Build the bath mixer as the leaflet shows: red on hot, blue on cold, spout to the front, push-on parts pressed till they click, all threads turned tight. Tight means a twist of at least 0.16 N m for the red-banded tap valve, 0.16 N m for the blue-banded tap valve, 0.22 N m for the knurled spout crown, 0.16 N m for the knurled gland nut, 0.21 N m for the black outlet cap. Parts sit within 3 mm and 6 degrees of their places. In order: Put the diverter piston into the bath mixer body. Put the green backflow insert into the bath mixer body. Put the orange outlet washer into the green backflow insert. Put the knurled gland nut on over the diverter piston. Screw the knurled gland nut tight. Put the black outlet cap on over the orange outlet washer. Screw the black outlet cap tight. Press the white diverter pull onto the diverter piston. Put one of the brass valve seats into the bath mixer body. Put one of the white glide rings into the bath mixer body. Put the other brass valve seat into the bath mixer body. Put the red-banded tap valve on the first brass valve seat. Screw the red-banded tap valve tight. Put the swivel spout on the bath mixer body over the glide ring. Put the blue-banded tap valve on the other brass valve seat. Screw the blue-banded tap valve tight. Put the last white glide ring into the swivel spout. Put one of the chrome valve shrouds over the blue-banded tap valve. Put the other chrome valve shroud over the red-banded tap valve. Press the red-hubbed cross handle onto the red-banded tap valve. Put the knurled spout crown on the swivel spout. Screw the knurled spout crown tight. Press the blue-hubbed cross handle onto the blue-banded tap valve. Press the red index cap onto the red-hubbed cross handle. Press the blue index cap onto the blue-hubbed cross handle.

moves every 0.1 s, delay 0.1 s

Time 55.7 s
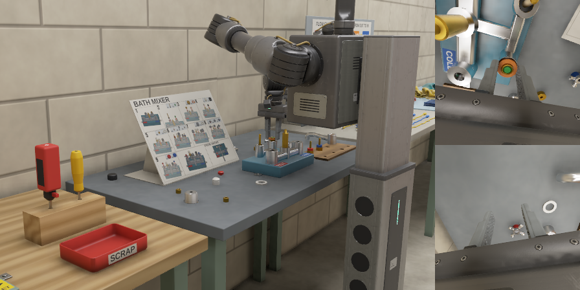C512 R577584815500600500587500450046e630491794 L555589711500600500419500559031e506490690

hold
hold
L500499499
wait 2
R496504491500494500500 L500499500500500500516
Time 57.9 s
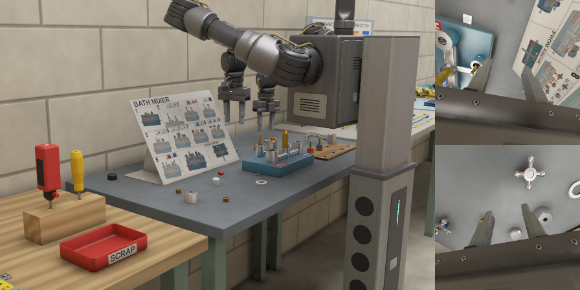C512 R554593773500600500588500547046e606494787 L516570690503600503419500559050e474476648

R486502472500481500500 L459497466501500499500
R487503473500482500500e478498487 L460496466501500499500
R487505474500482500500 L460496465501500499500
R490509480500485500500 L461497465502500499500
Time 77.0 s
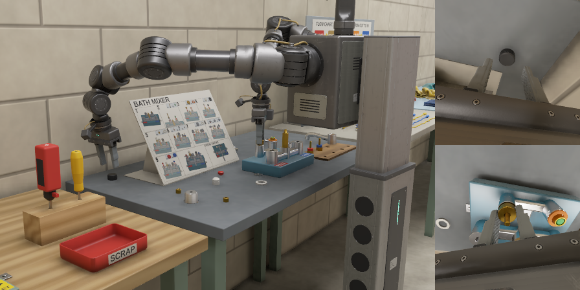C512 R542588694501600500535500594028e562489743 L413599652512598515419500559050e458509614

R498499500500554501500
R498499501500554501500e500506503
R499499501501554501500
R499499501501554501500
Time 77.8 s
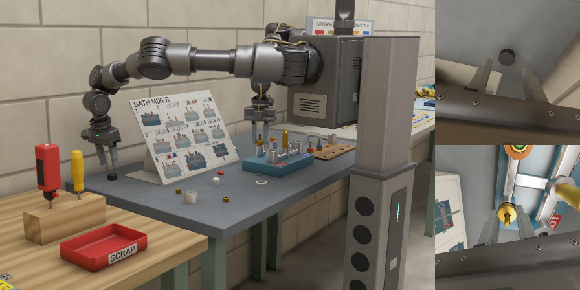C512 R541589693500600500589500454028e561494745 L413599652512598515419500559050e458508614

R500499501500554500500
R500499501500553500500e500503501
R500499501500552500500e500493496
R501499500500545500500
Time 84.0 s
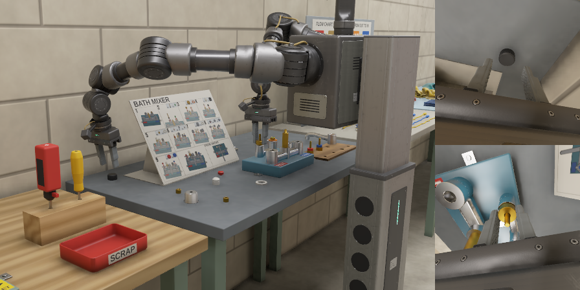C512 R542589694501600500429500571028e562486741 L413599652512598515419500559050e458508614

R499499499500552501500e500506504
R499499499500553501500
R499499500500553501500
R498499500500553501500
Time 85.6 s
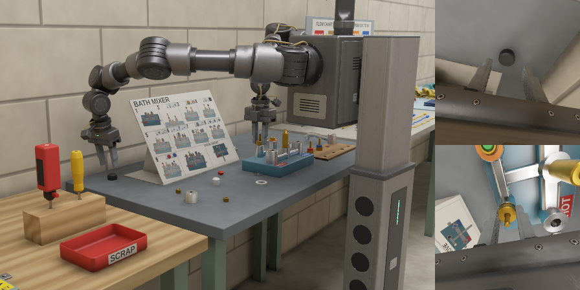C512 R541589694500600500572500430028e561495745 L413599652512598515419500559050e458508613

R500499500500552500500
R500499500500545500500
R500499500500524500500
hold
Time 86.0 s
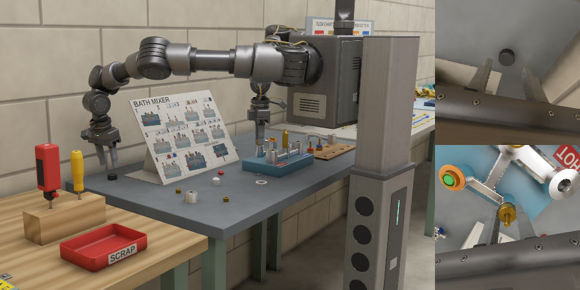C512 R541589694500600500510500400028e561497746 L413599652512598515419501559050e458508614

hold
hold
R500499500500500500510
hold
hold
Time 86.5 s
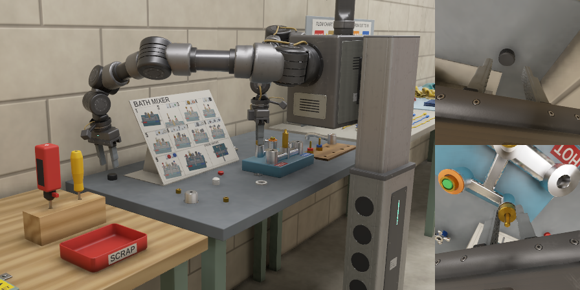C512 R541589694500600500509500400028e561497746 L413599652512598515419500559050e458508614

hold
R501499500500492500500
R501499500500472500500e500492497
R501498500500455500500
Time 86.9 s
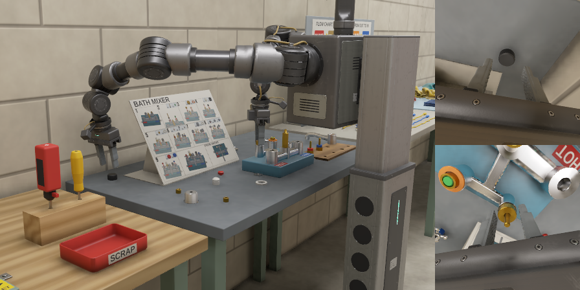C512 R541589694500600500519500402038e561497746 L413599652512598515419500559050e458508614

R500498500500448500500
R500499500500448500500
R500499500500448500500e500492495
R501499500500448500500
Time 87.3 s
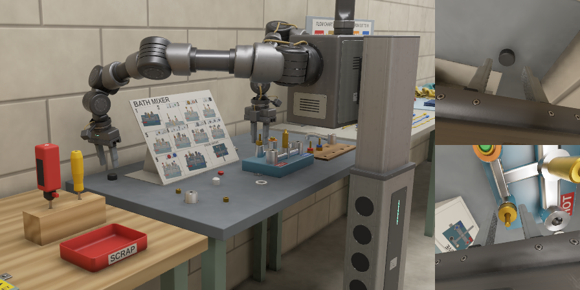C512 R541589694500600500582500442038e561493745 L413599652512598515419500559050e458508614

R501499500500447500500
R500498501500448500500e501490496
R500498500500449500500
R500499500500448500500
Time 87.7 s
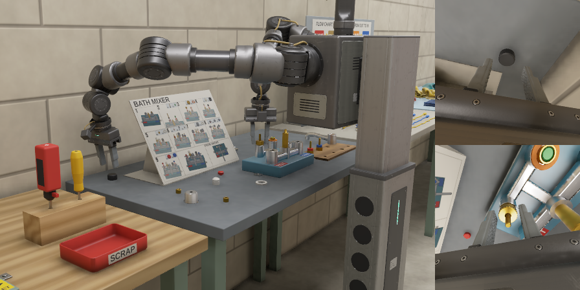C512 R541589694500600500599500517038e562489743 L413599652512598515419500559050e458509614

R500499500500447500500
R500499500500447500500e501489496
R501499500500448500500
R500498500500448500500
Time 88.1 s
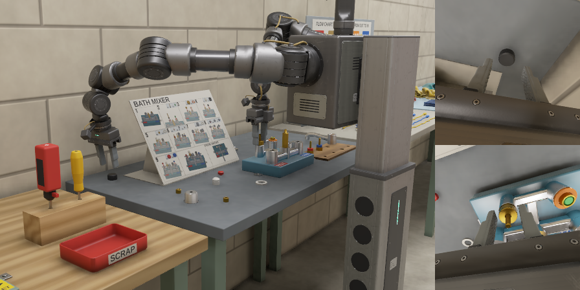C512 R541589694500600500549500587038e562485740 L413599652512598515419500559050e458508614

R500499500500448500500
R500499500500448500500e501491494
R500499500500448500500
R500499500500448500500
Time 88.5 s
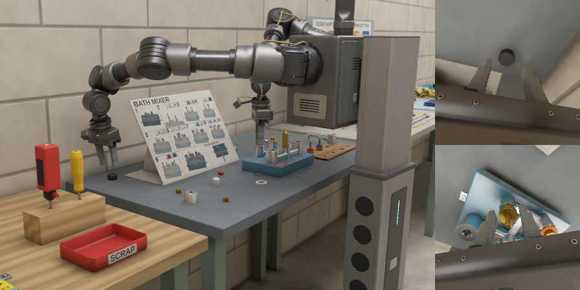C512 R541589694500600500482500598038e562482739 L413599652512598515419500559050e458509614

R500498500500448500500e501491494
R501499501500448500500
R501499501500447499500e500500501
R500499500500448499500
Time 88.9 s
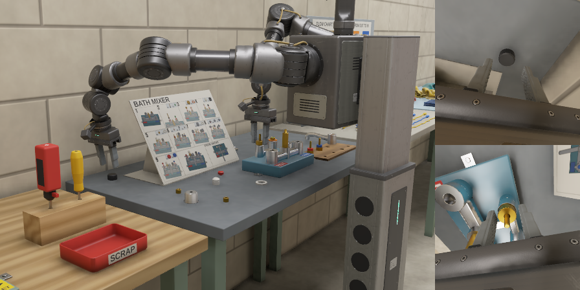C512 R542589694500600500413500548038e562479736 L413599652512598515419500559050e458509614

R500499500500449500500
R500499500500448500500e500498498
R500498499500447500500e500504504
R500499500500447500500
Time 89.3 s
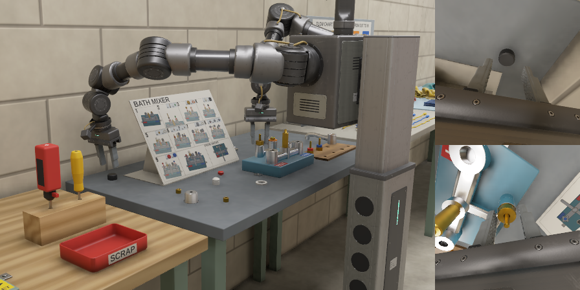C512 R541589694500600500402500482038e562479736 L413599652512598515419500559050e458509614

R501499501500448500500
R501499500500456500500
R500499499500477499500
R500499500500493499500
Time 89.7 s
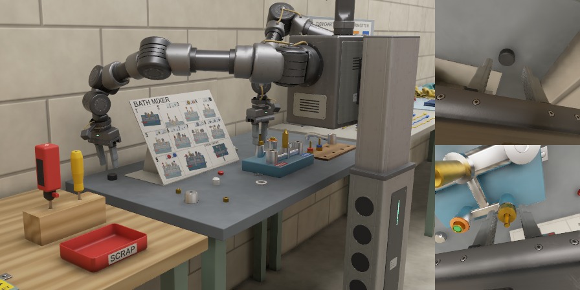C512 R541589693500600500436500423038e562478735 L413599652512598515419500559050e458509614

hold
R500499501500500500481
hold
hold
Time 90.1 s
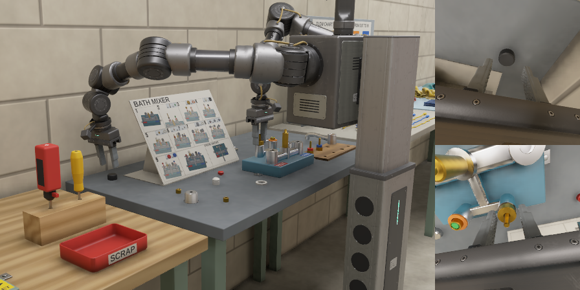C512 R541589694500600500437500423038e562478735 L413599652512598515419500559050e458509614

hold
hold
hold
R500498499500509501500
R500498499500529501500
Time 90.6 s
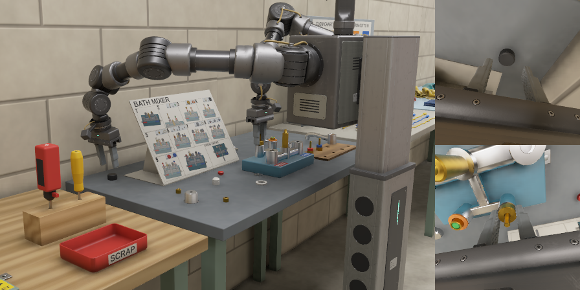C512 R541589694500600500435501424028e562478735 L413599652512598515419500559050e458509614

R500498499500545500500
R500499499499551500500
R500499499500553501500e500505507
R500499499500554501500
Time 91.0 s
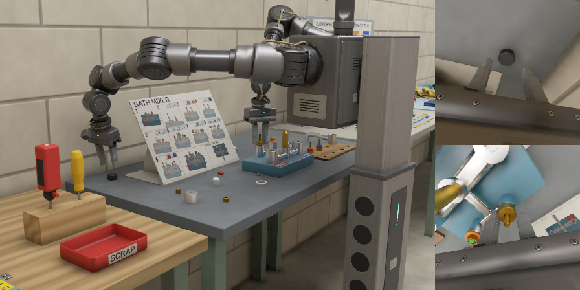C512 R542589694500600500405500469028e562481738 L413599652512598515419500559050e458509614

R500499499500553501500
R499499499500552501500
R499499499500552501500
R499499499500553501500e500506506
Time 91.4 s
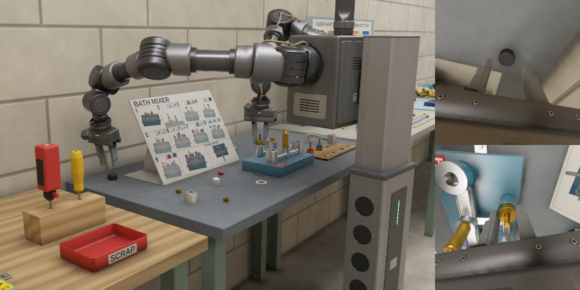C512 R542589694501600501411500546028e562484740 L413599652512598515419500559050e458509614

R499499499500552501500
R499499499500552501500
R499499499500552501500
R499499500500553501500
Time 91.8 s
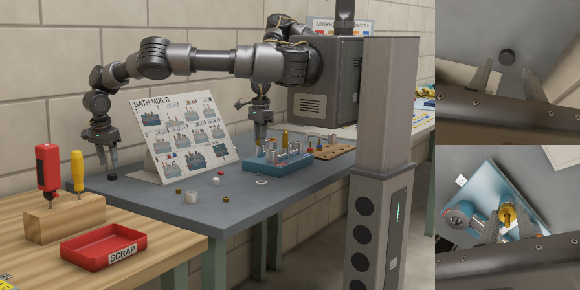C512 R542589694501600500470500595028e562488742 L413599652512598515419500559050e458509614

R499499500500553501500
R499499500501552501500e499505501
R499499500501552501500
R499499500500553501500
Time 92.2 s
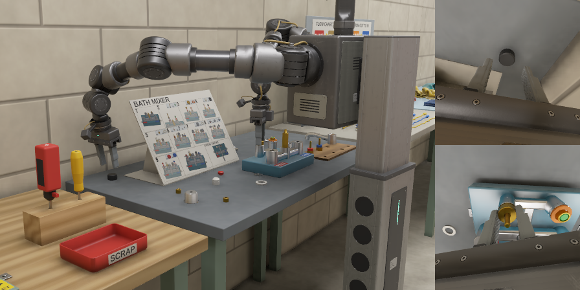C512 R542589694500600500546500589028e562491744 L413599652512598515419500559050e458508613

R499499500500553500500
R499499501500552500500
R499499501500553500500e500506502
R500499500500553500500e500498498
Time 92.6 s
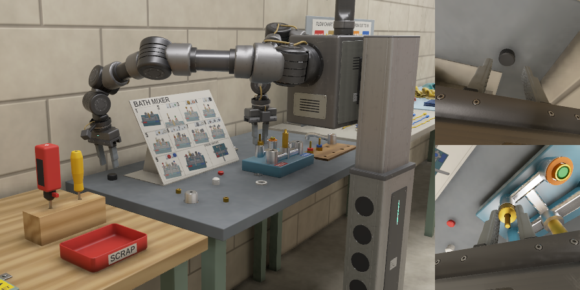C512 R542589694500600500595500530027e561495746 L413599652512598515419500559050e458508614

R500499499500552500500e500493497
R500499500500491500500e500501501
hold
hold
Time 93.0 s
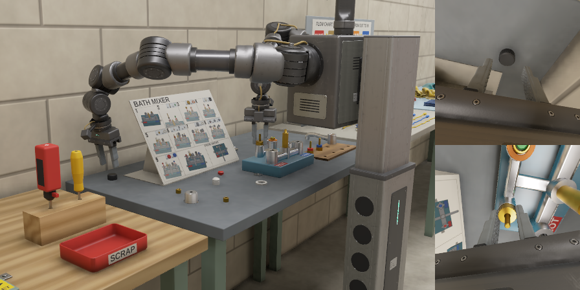C512 R542589694500600500599500487027e561495745 L413599652512598515419500559050e458508614

hold
R500499501500501500492
hold
R500499501500505500500
R500499501500509500500
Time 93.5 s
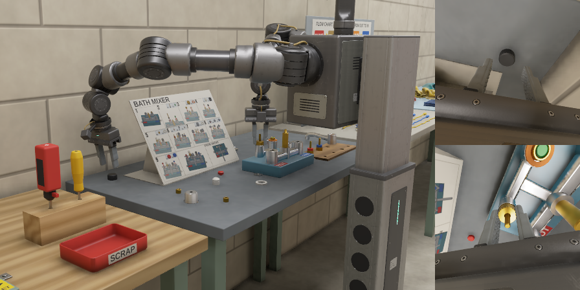C512 R542589694500600500600500499026e561495746 L413599652512598515419500559050e458508614

R500499501500508500500
hold
hold
R500499501500501500515 L502504502
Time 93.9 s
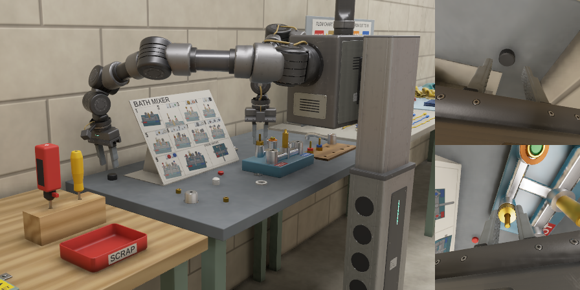C512 R542589694500600500600500491026e561496746 L413599652512598515419500559050e458508614

L504510504
L503515504e499514502
L502518503e499517503
L501517501
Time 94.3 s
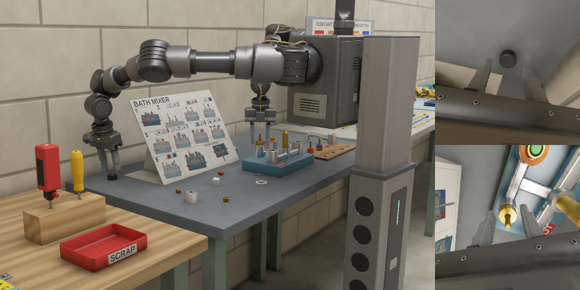C512 R542589694500600500600500491041e561496746 L414603653512598515419500559050e457512614

L500513500
L501507500
hold
hold
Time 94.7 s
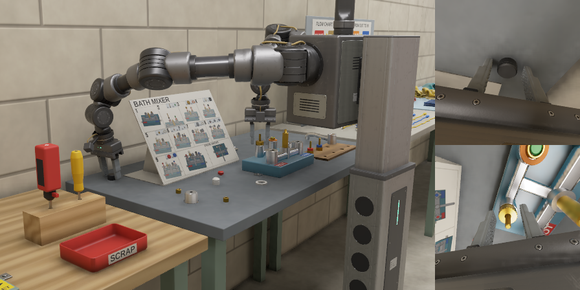C512 R541589694500600500600500490041e561496746 L414610654512598515419501559050e458516615

L500499499500500500473
hold
L500499500
hold
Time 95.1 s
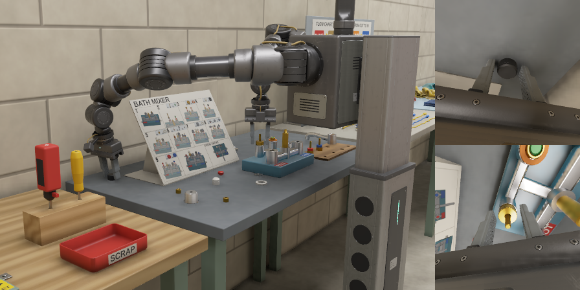C512 R542589694500600500600500490041e561496746 L414610653512598515419500559034e458516615

hold
hold
hold
L500499500500500500490
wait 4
R500487500 L501487500
R500474502500500500515e506476499 L503475498
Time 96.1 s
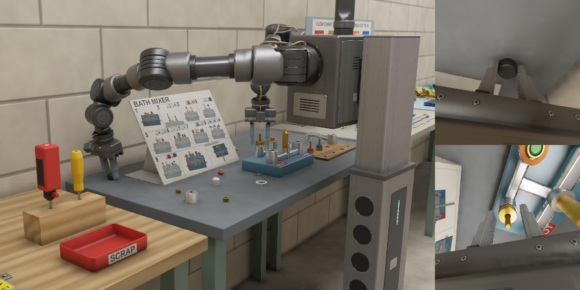C512 R542589694500600500600500490041e561496746 L414610654512598515419501559031e458516615

R502470512e512471506 L509463492
R504473524 L516457486
R505482538 L524458480
R505492550 L531464476
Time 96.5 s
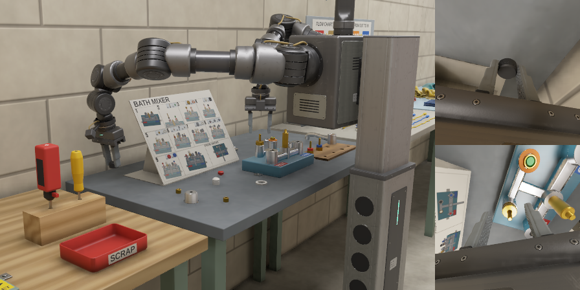C512 R542578699500600500600500490056e567486750 L417596650511598515419500559031e458507605

R504498555 L537472474499499500500
R504500555 L541478474499498499500e515491448
R505501554 L545482477500497499500
R505501554 L549486482500497499500
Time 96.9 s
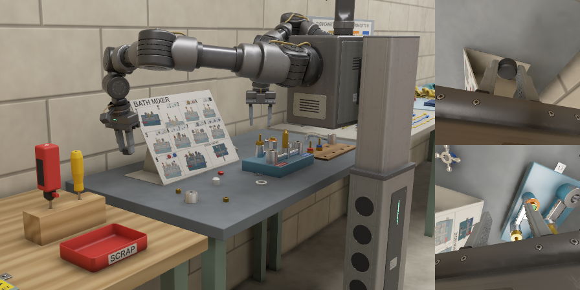C512 R544577721500600500600500490056e580485766 L432584639510598515418500558031e462501582

R505502554e530499525 L551489491500497499500
R505503554501501500500 L551492500500497499500
R505503554 L551494510500497499500
R505504554 L549496519500497498500
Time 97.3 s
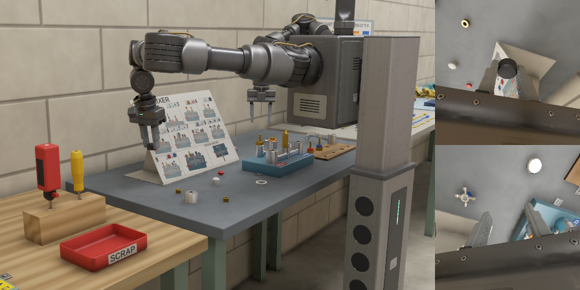C512 R547578745500600500599500490056e593485777 L453579634509598516416499554031e468503567

R505505554 L546496527500497498500
R505505554 L543496533500496499500e489486528
R504506553 L540497537500496499500
R504507553 L538496539500497499500
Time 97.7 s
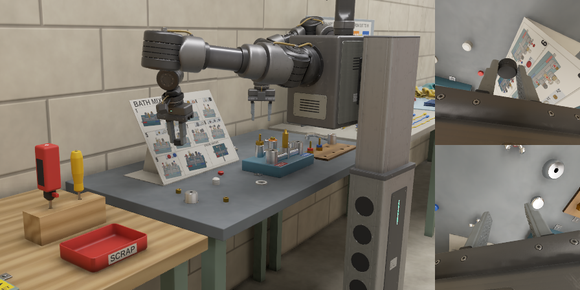C512 R549580768500600500599500490056e604488784 L473577644509598516413500549031e466500573

R504510552 L536496541500497499500
R504511549e506508505 L535496542500497499500
R503513539e502508503 L534495543501497499500
R502512525e500508502 L534495542501497499500
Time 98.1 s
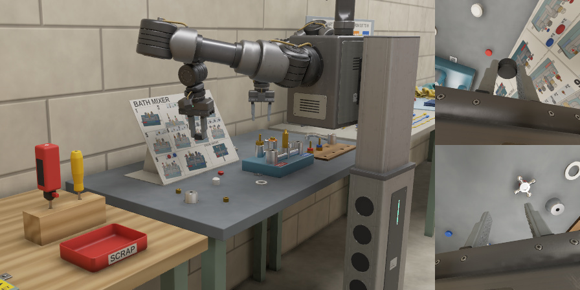C512 R551585791500600500599500490056e608492787 L489576661508598516411500545031e461494595

R501507511 L534495540500497499500
R500501503 L534494540500497500500
L534493539500497500500e511486560
L536493539501497500500e516486558
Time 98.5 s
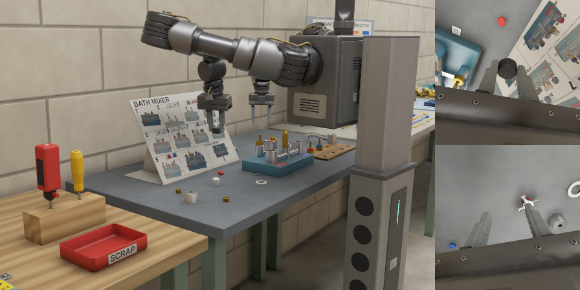C512 R552589798500600500599500490056e608494788 L504574679508598517409500540031e461488623

L537493537501496500500e520488556
L538493535500496500500e523491555
L540493533500497499500e526490551
L542494531501497499500
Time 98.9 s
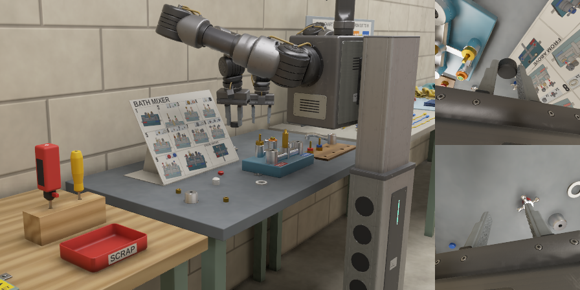C512 R552589798500600500599500490056e608494788 L523571697507598517406500535031e474482653

L545495529501497500500
L546498525500497500500
L547504520500497500500
L545512515501497500500
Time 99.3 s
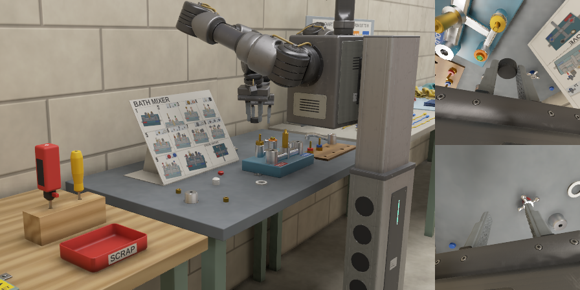C512 R552589798500600500599500490056e608494788 L540570707506598518405500531031e485480669

L534520509e529513532
L520525504e516517521
L508522501
L502516500
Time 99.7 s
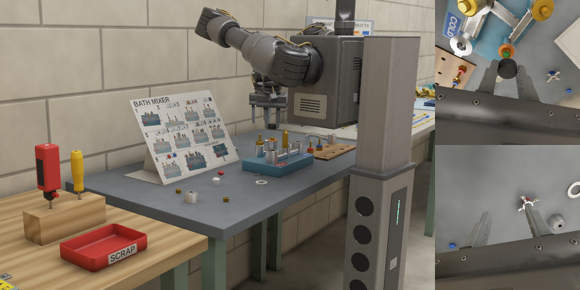C512 R552589798500600500599500490056e608494788 L555579712505598518404500528031e498485683

L499508499
hold
L500499500
hold
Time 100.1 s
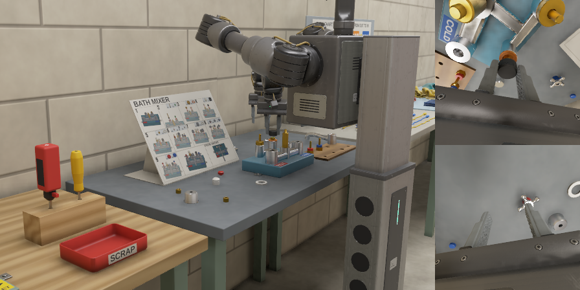C512 R552589798500600500599500490056e608494788 L556583711506598519404500528031e499489685

hold
L499500499
L499501499
L499503499
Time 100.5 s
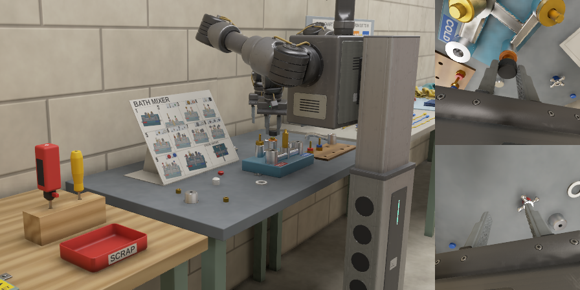C512 R552589798500600500599500490056e608494788 L556584711506598519404500528031e498490685

L500504499
L500503499
L500502500
L500502500499500499500
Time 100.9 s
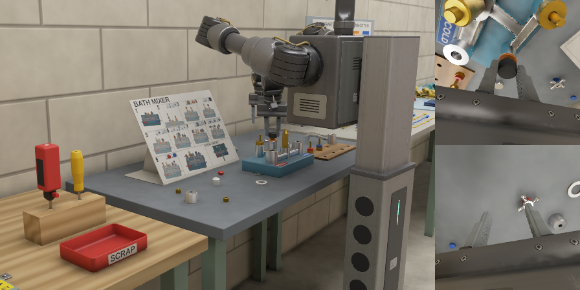C512 R552589798500600500599500490056e608494788 L555586711506598519404500528031e498491685

L500503500
L500502500500499500500
L500499500500500500500
hold
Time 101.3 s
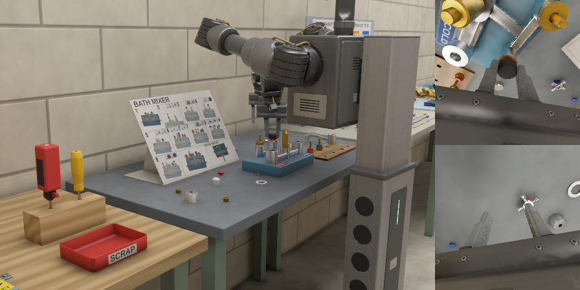C512 R552588798500600500599500490056e608494788 L555586711506598518404501528031e498492685

hold
hold
hold
hold
L500499500500500500518
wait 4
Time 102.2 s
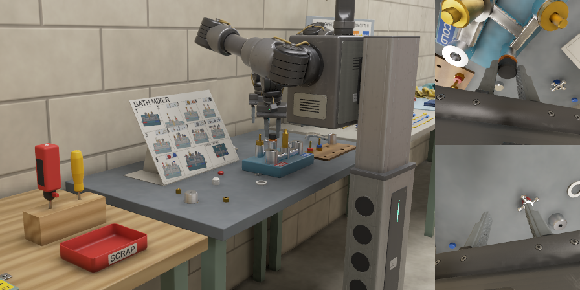C512 R552589798500600500599500490056e608494788 L555586711506598518404501528035e498492685

hold
hold
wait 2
L500499500497500501500
L500499500494500502500
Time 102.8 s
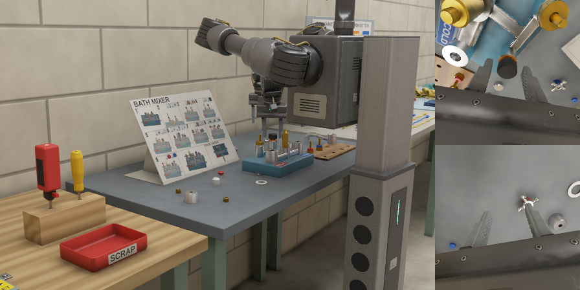C512 R552589798500600500599500490056e608494788 L555586711506598518404501528049e498492685

L500499501492500503500
L501499501491500503500
L501499501492500503500
L500499500492500502500
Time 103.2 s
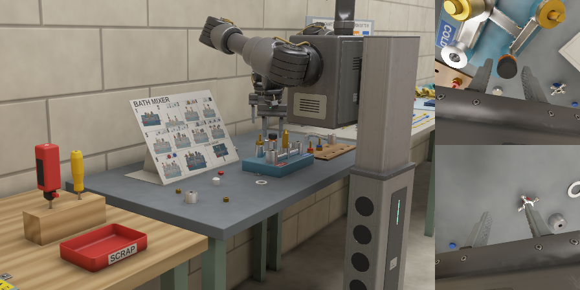C512 R552589798500600500599500490056e608494788 L555587712503600507404501528049e502491688

L500498500495500501500
hold
hold
L500499500500500500475
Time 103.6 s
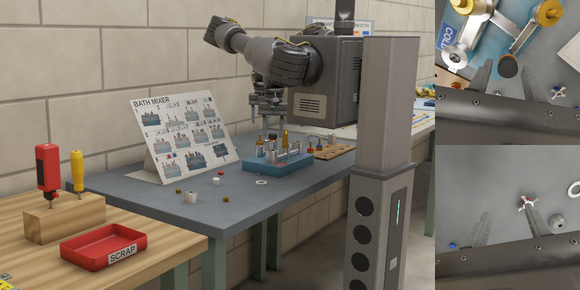C512 R552589798500600500599500490056e608494788 L556586712500600499404501528049e505491689

hold
hold
hold
hold
